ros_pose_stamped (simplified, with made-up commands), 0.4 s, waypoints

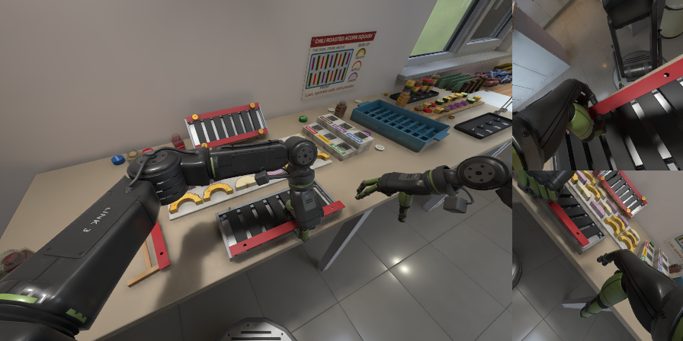R 420 -362 63, -2 1 -100, 71 71 -1, 96, tips 15 -12 123, 24 105 124, 6 106 125, -10 41 66, -22 39 59. L 369 -103 40, 16 15 -98, 87 44 21, 10, tips 17 -29 107, 18 -63 108, 6 -45 63, -10 -43 55, -22 -42 51. Base. Head 0 44. Camera 105 -4 513, 72 0 -70, 0 -100 0
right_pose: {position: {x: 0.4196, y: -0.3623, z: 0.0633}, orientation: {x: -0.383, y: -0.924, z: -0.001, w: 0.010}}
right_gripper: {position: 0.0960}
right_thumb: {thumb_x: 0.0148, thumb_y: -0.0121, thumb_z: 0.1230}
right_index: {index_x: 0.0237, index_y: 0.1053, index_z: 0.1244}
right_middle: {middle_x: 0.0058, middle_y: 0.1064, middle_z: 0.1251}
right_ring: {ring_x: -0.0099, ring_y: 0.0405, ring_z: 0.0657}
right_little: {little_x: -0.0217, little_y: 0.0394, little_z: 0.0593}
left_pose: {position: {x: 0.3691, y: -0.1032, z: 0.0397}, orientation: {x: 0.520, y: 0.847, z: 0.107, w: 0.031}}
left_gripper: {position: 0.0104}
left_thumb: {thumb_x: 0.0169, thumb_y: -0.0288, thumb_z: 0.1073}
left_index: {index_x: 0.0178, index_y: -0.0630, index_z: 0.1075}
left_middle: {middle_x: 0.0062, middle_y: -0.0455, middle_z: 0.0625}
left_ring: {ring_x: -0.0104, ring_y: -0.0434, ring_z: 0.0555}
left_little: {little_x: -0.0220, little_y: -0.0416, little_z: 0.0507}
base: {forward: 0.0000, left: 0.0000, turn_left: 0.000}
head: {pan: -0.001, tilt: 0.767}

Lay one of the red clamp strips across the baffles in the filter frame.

right_thumb: {thumb_x: 0.0149, thumb_y: -0.0121, thumb_z: 0.1234}
right_index: {index_x: 0.0238, index_y: 0.1058, index_z: 0.1243}
right_middle: {middle_x: 0.0059, middle_y: 0.1066, middle_z: 0.1251}
right_ring: {ring_x: -0.0100, ring_y: 0.0405, ring_z: 0.0655}
right_little: {little_x: -0.0217, little_y: 0.0395, little_z: 0.0594}
left_pose: {position: {x: 0.3692, y: -0.1025, z: 0.0312}, orientation: {x: 0.518, y: 0.848, z: 0.108, w: 0.033}}
left_gripper: {position: 0.0000}
left_thumb: {thumb_x: 0.0179, thumb_y: -0.0368, thumb_z: 0.1013}
left_index: {index_x: 0.0188, index_y: -0.0560, index_z: 0.1066}
left_ring: {ring_x: -0.0107, ring_y: -0.0437, ring_z: 0.0552}
left_little: {little_x: -0.0212, little_y: -0.0407, little_z: 0.0513}
